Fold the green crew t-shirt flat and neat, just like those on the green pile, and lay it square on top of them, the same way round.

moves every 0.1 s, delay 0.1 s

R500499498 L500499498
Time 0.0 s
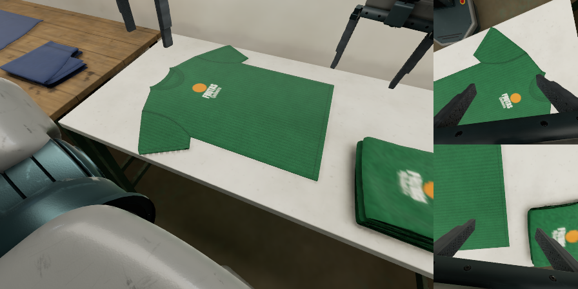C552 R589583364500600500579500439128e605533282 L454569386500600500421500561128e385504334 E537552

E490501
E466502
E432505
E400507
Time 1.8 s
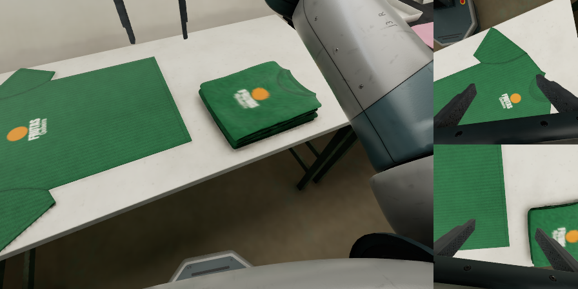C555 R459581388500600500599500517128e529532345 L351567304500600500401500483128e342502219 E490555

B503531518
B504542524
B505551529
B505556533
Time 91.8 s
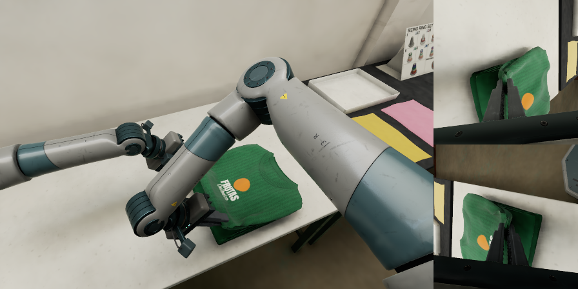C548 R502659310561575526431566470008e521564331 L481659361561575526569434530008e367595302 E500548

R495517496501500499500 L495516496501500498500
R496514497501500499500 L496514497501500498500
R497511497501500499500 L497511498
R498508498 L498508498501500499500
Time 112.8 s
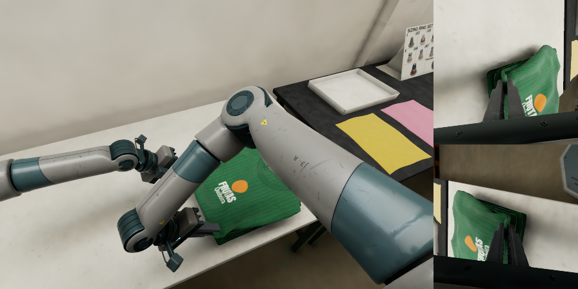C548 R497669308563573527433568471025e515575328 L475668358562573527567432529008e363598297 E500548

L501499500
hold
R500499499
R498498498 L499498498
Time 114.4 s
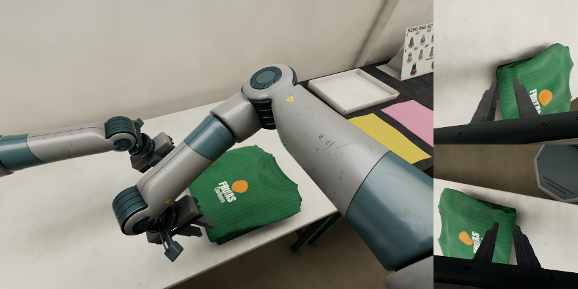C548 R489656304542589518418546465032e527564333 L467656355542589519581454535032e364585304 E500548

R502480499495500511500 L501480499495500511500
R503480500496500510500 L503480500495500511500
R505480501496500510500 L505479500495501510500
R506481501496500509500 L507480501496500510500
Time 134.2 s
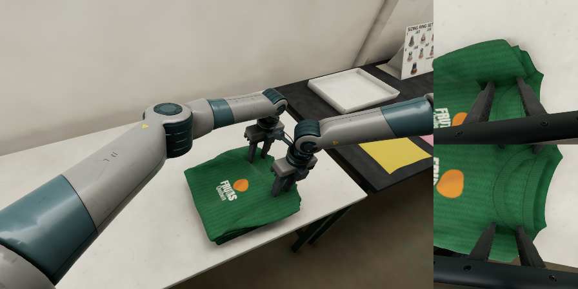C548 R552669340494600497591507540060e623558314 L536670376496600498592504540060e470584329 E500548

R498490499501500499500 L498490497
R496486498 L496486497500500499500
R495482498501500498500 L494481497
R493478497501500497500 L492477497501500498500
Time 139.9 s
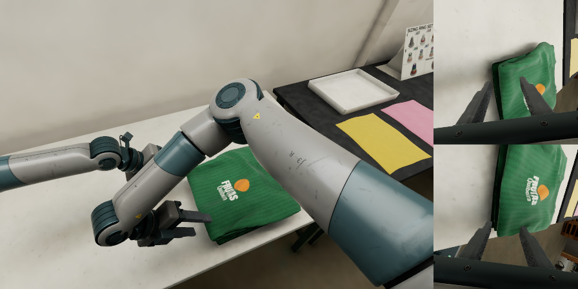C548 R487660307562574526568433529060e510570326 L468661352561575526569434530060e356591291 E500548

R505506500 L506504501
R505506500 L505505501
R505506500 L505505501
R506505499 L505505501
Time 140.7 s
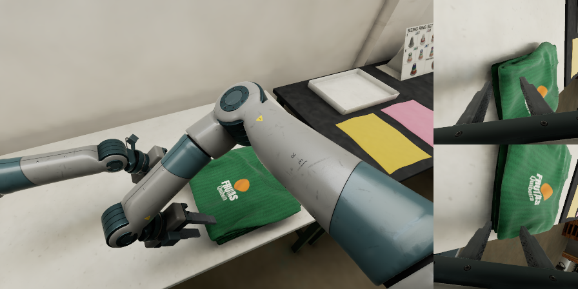C548 R490664308561575526569433529060e512572327 L470664353561575526568434530060e359594293 E500548

R505505500 L505505500
R505505499 L505505501
R506506499 L505505501500500500500
R506506499 L505505501
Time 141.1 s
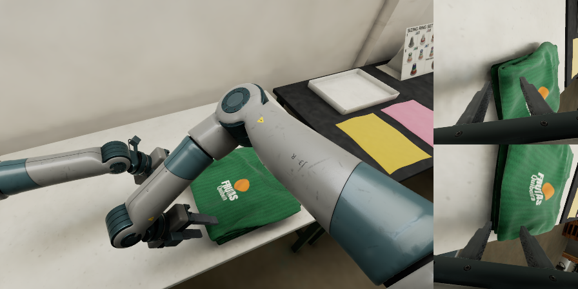C548 R491666308561575526569433529060e513573327 L472666354561574527568433529060e360595294 E500548

R506505500 L505505501
R506505500 L505505501
R506505500 L505505501
R505505500 L505505500
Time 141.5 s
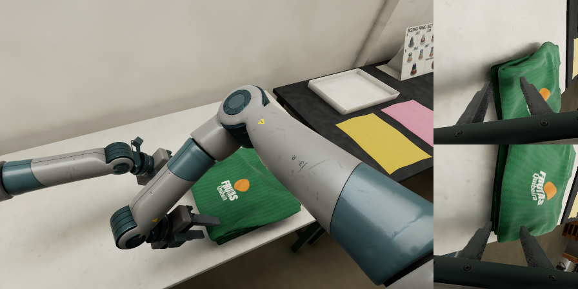C548 R493668308561575526569433529060e514574327 L473668354561574526568433529060e361597295 E500548

R505505500 L505505500
R505505499 L505505500
R505505499 L505505501
R505505499500499500500 L505505501
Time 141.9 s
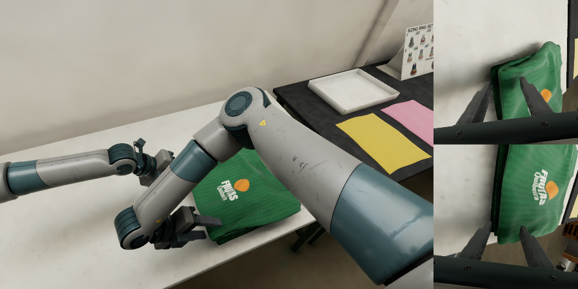C548 R494670308561575526569433529060e515575327 L474670355561574526568433529060e363598295 E500548

R505504500 L505504501
hold
R502501499
hold
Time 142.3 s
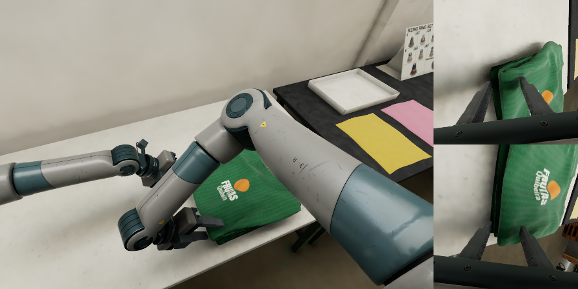C548 R495672309561575527568433530060e515576327 L475672355561574526568433529060e364599296 E500548

hold
hold
R501499499500500500460 L501499499500500500460
R501499499500500500460 L501499499500500500460
R501499499500500500460 L501499499500500500460
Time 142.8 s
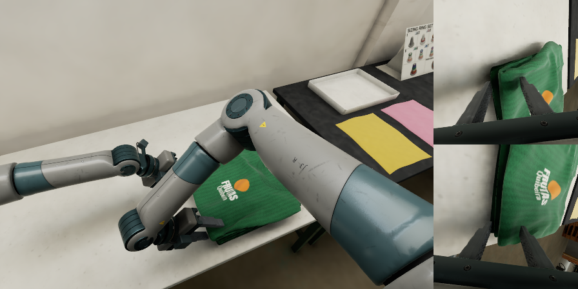C548 R495672308561575527568433530036e515576327 L475672355561574526568433529036e364599296 E500548

R501499499500500500490 L501499499500500500490
R501500499500500501494 L501499499500500500491
R501500499500500501494 L500500499500500500494
R500500499500500501495 L500500499500500500494
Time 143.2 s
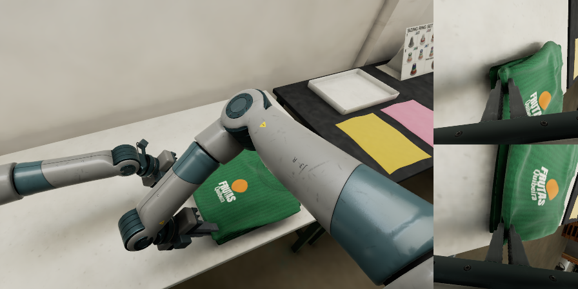C548 R496672309561574527568433530009e515576328 L476671356562574526568433529009e364599296 E500548

R500500499500500500495 L499502498500500501495
hold
hold
hold
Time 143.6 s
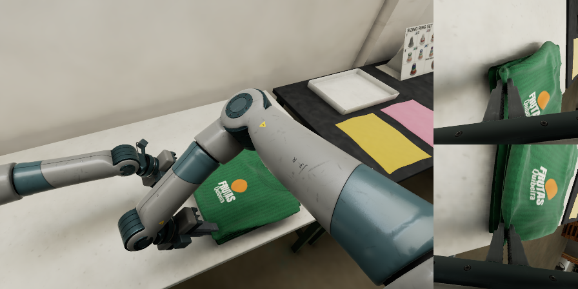C548 R495671309562574527568433529008e515576327 L476671356562573527568432529008e363599296 E500548

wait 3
R499498498 L498499498
R499494498 L497495498
R498489498499500502500 L496491498499500502500
R498486498 L497488498
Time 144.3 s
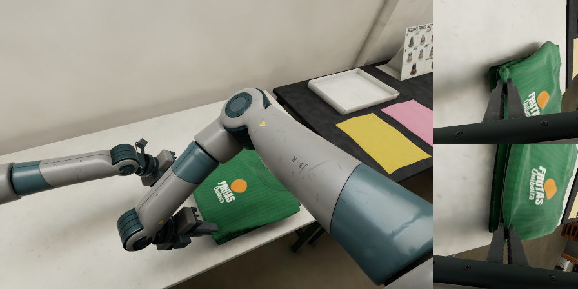C548 R495670308561574527568433530008e515575328 L475670355562574527568433529007e363598296 E500548

R499486498 L498487498
R500487498 L499487498
R500491499
L500494499
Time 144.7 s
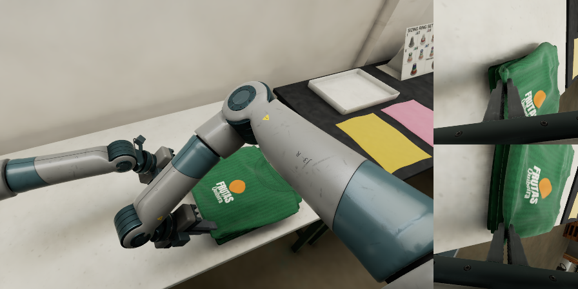C548 R495666308560575526569434530007e516572328 L474666355561575526569434529007e362596296 E500548

hold
R501498499
hold
hold
B499502500
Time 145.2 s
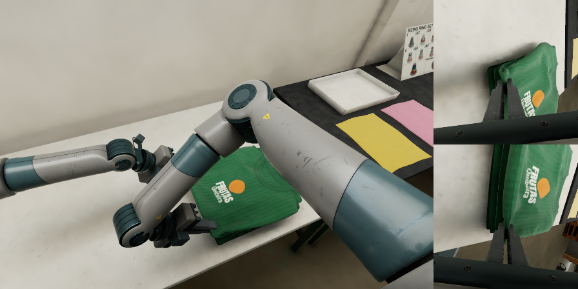C548 R495665308561575526569434530007e516571328 L474666355561575526569434529007e362596296 E500548

B497508500
B493517500
B490527500
L498498497500500500500 B486536500
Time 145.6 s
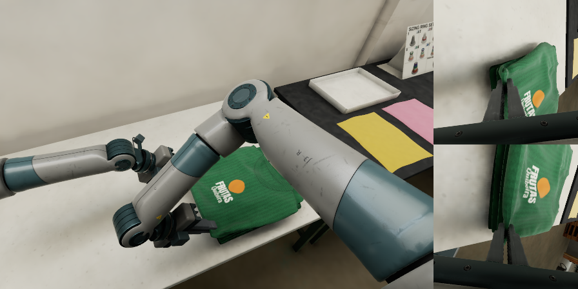C548 R494665308560575526569434530007e512571327 L473666355561575526569434530007e358596294 E500548

L498499498 B483543500
B481549500
B479555500
B477559500
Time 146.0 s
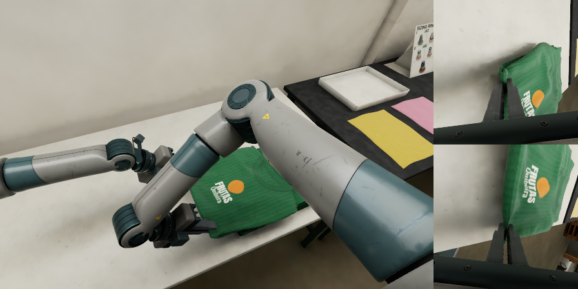C548 R494665308561575526569434530007e512571327 L474666355561575526569434530007e358596295 E500548

B476562500
B476563501
B475563501
B476562500
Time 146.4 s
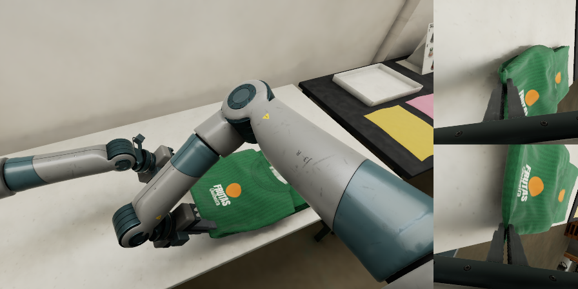C548 R495665308561575526569434530007e512571327 L474666355561575526569434530007e359596295 E500548

B477559500
B479555500
B481550500
B483543500
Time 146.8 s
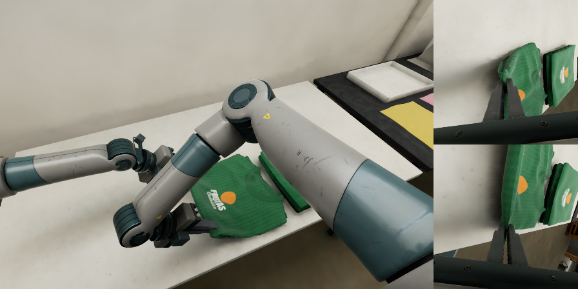C548 R495665308561575526569434530007e514571328 L474666355561575526569434530007e360596296 E500548

B486535501
B489527501
B493518500
B497509500
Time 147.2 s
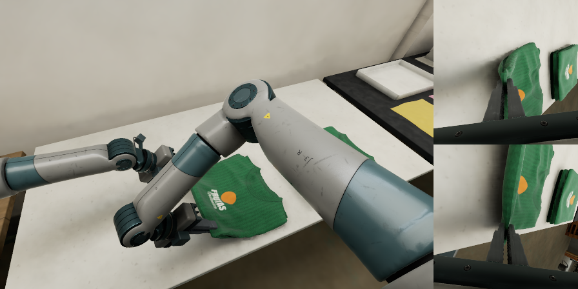C548 R495665308561575526569434530007e517571329 L475666356561575526569434530007e363596297 E500548

hold
hold
hold
hold
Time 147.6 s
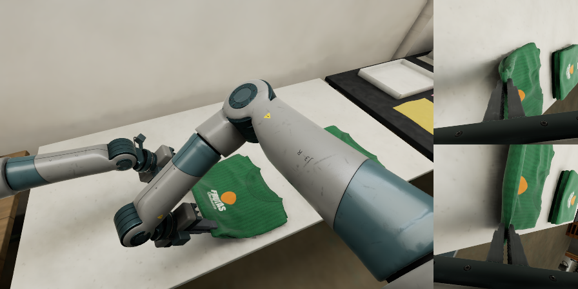C548 R495666308560575526569434530007e516571328 L474666355561575526569434530007e362596296 E500548

hold
hold
R501500499
hold
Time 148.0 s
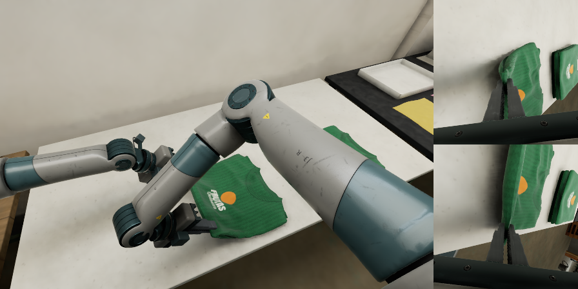C548 R495665308561575526569434530007e516571328 L474666355561575526569434530007e362596296 E500548

hold
hold
hold
R499503498 L499502498
R497507497 L498505496
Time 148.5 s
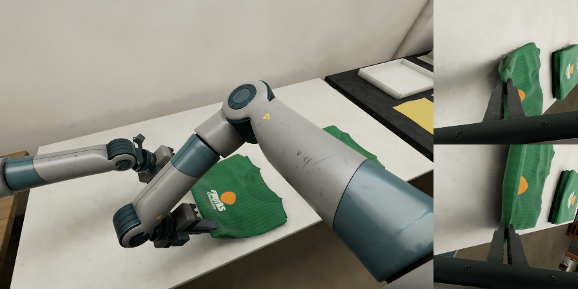C548 R495666308561575526569434530007e516572328 L474666355561575526569434530007e362596296 E500548

R494512496 L496510495
R493515495 L494514495
R493517495500500501500 L493517496
R494518496e500522495 L494518496500500501500
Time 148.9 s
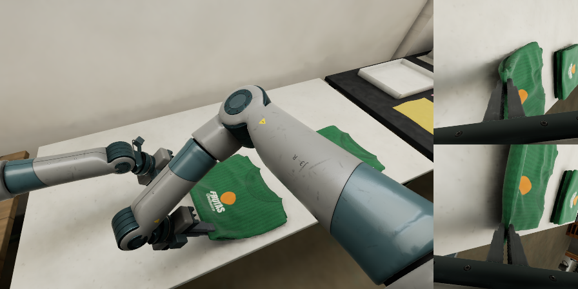C548 R493670307561575526569434530007e513575326 L472670354561575526569434530007e361597294 E500548

R495519497e505529495 L495519497
R497519498e504529494 L497519497
R497520498 L497520498
R498520498 L498519497
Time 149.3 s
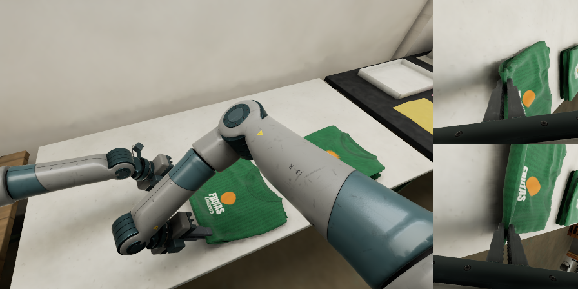C548 R491676306560575526569434530007e514584325 L471676354560576526569434530007e362599293 E500548

R498517498 L498517498
R499514498 L499513498
R500509499 L500508499
L501504499
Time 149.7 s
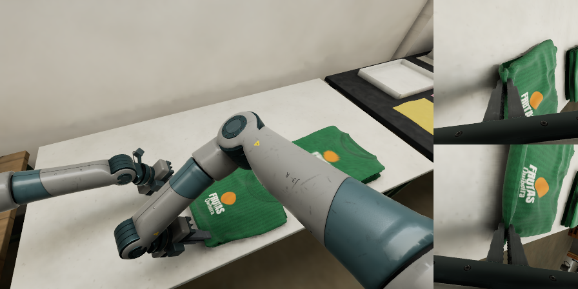C548 R490682306560575526569434530007e513588323 L470682353560576526569434530007e362602293 E500548

R501501499
hold
hold
R501499499500501500527 L502499499500500500527
hold
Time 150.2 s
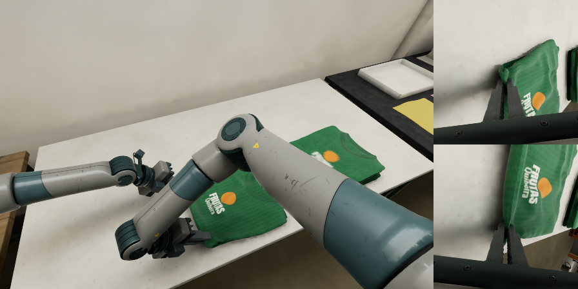C548 R490683306560576526569435530007e513588323 L470683353560576526569434530007e363602293 E500548

hold
L501499499
R499497498 L499498498
R497496497500500501500 L496496497499500501500
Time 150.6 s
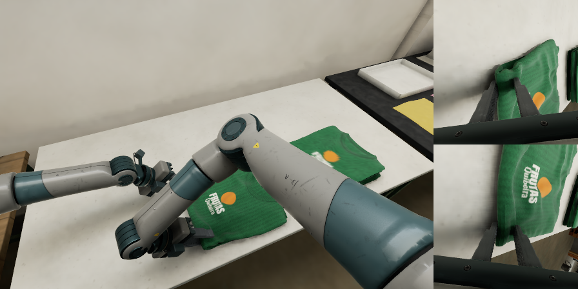C548 R490683306560576525570435530034e513588323 L470683353560576526569434530034e362602293 E500548

R493493496499500503500 L493493495499500503500
R491490495498500505500 L491490495498500505500
R489487495497500507500 L489486494497500507500
R489483495496500509500 L489483495496500510500
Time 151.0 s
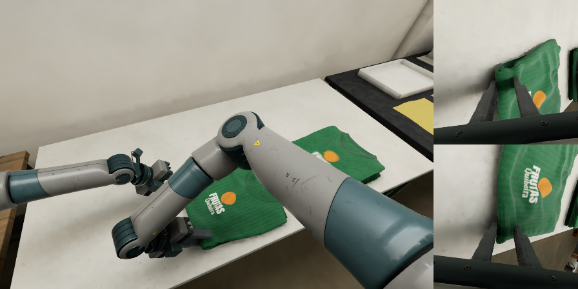C548 R487680305557579524572438531034e514586324 L467680352557579524572438531034e361599293 E500548

R490479495495500512500 L490479495495500512500
R491475496494500515500 L491475495494500515500
R494474497494500516500 L494474496493500515500
R498475498494500515500 L498474498493500515500
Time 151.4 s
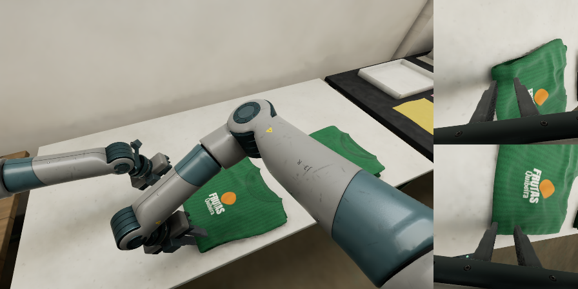C548 R484673304544588519581452534034e521580329 L464673351545587519580451534034e362593298 E500548

R504477500494500513500 L504476500494500513500
R510478503495500511500 L511477502495500512500
R517479506496500509500 L517479504496500510500
R523480509496500508500 L523480507496500509500
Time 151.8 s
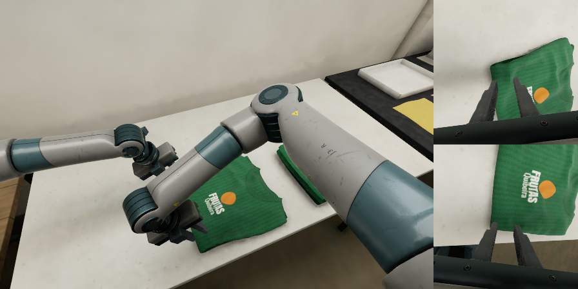C548 R486666305532594514586465537034e534574334 L466666351532594514586465537034e368588307 E500548

R526483510496500507500 L527483508497500508500
R527486511497500507500 L528486508497500508500
R526491510497500506500 L528490508497500507500
R526494510497500506500 L527494508497501506500
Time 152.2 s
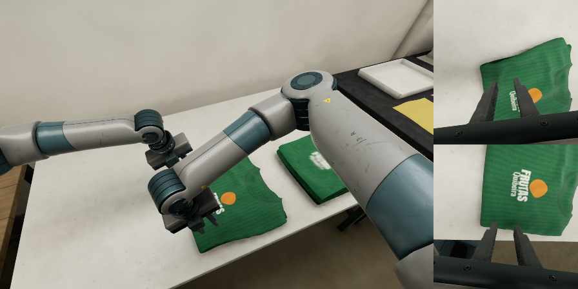C548 R494661308524597511589474538034e549570337 L474661354524596510589474538034e379586316 E500548

R525497510497500506500 L526497508498500506500
R524499511498501506500 L525498507498500506500
R524500510498500505500 L526498507498500506500
R524500511498500505500 L525499507498500505500
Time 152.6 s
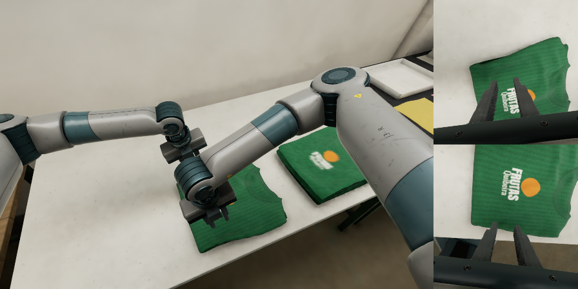C548 R501661312518598508590481538034e564569337 L482661357518598507590481539034e391585323 E500548

R524500511498500505500 L526500507498500505500
R525500512498500505500 L526500507498500505500
R525500512498500505500 L527500507498500505500
R525501512498500504500 L527500507499500505500
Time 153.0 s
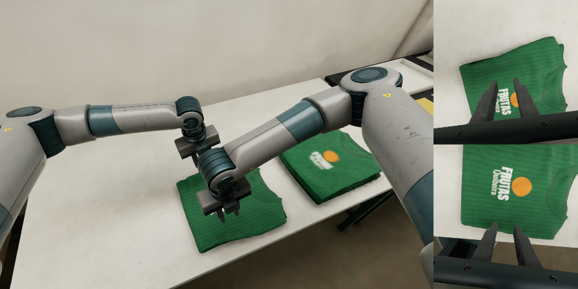C548 R509661316512599505591487539034e578568335 L490661360512599505591487539034e402585328 E500548

R525501512498500504500 L527501507499500504500
R525502512499500504500 L527501507499500504500
R524502513499500503500 L526502508499500503500e537498510
R523503512499500503500 L525502507499500503500
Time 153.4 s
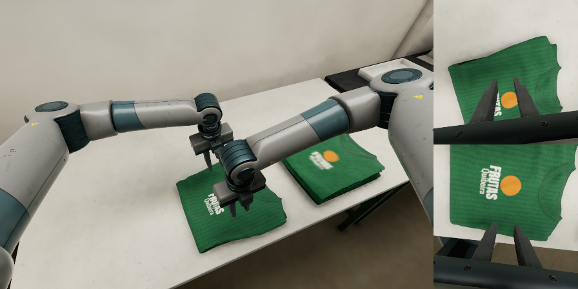C548 R517662320508600503592492539034e590567332 L499662362508600503592492539034e414584332 E500548

R520503511 L522503506
R517502510 L519502505500500502500
R513501508500500501500 L515502504
R510501506500500501500 L511501503
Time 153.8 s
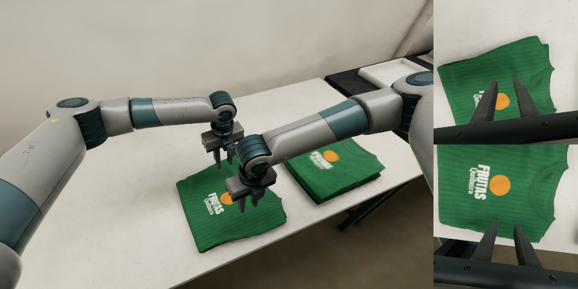C548 R523663324505600502592494539034e598566329 L505663364505600502592495539034e423584334 E500548

L506500501500500500500
hold
hold
hold
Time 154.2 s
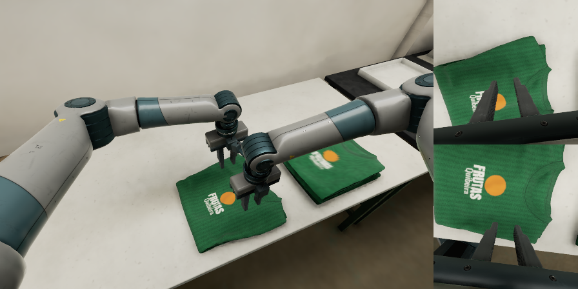C548 R524663325505600502592495539034e600566328 L507663365505600502592495539034e425584334 E500548

hold
hold
L499499499
R499499499
R498499499 L498499499
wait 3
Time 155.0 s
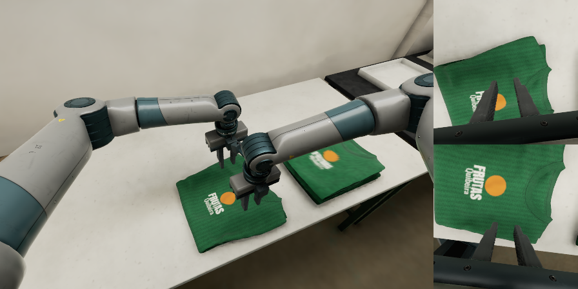C548 R524663325505600502592495539034e600566328 L507663365505600502592495539034e424584334 E500548

hold
R503500500500500500526 L503500500500500501526
R506501503 L507501501
R511502505499500501500 L512502503
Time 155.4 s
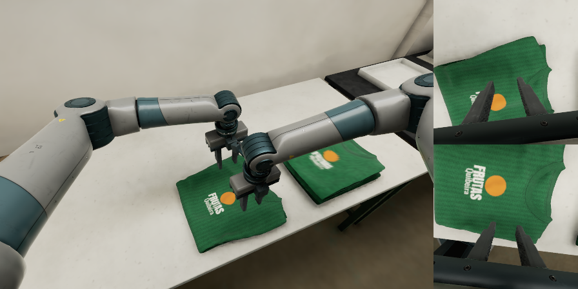C548 R525663325505600502592495539060e601566328 L508663365504600502592495539060e426584334 E500548

R515504508499500502500 L517504505500500502500
R518506509499500502500 L519506506499500502500
R520507510499500502500 L521507506499500502500
R519509509499500502500 L521508506499500502500
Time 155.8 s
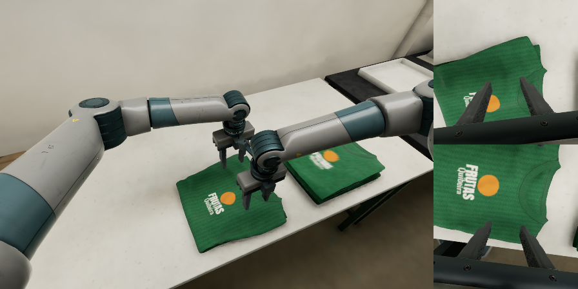C548 R530665328503600501592497539060e607566324 L513665367502600501592498539060e434585334 E500548

R518510509 L520510505500500502500
R517511508500500502500 L519511504
R516512508 L517512504500500501500
R515512507 L516512505
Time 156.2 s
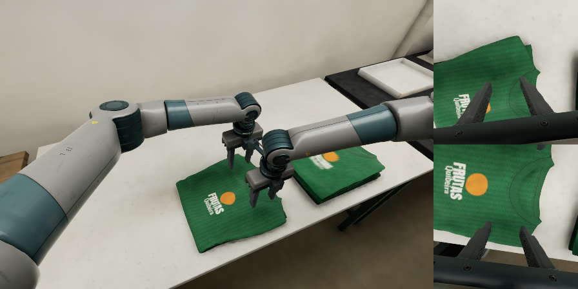C548 R536669331500600500592500539060e613568321 L520669369500600500592500539060e443586333 E500548

R514513508 L515513505
R514515508 L515514504
R514517507 L514516504
R512518506 L513518503
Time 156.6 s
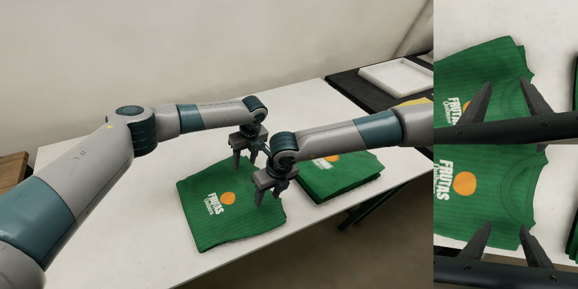C548 R541674334500600500592500539060e616570318 L525674371500600499592500539060e451589332 E500548

R509520504 L510519502
R505520502 L506520501
R502519501e496509501 L502519500
R500516499 L500516499
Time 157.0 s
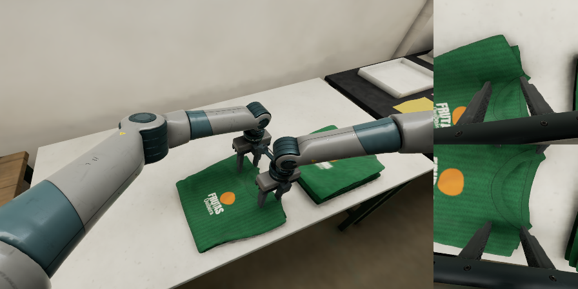C548 R543681335500600500592500539060e616574317 L528681372500600499592500539060e456593330 E500548

R499512500 L499512499
R499507499 L499507499
hold
hold
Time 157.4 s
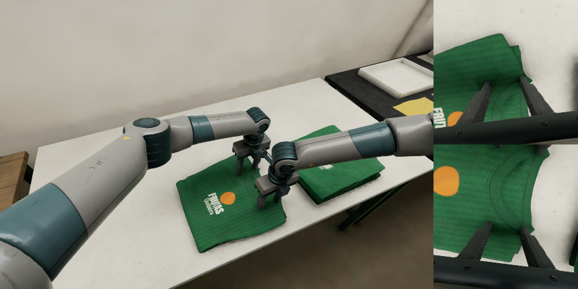C548 R543684335500600500592500539060e615575318 L528684372500600500592500539060e457594329 E500548

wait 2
R499500499 L499501499
R499502499 L499502499
R499503499 L499503499
R499504499 L499504499
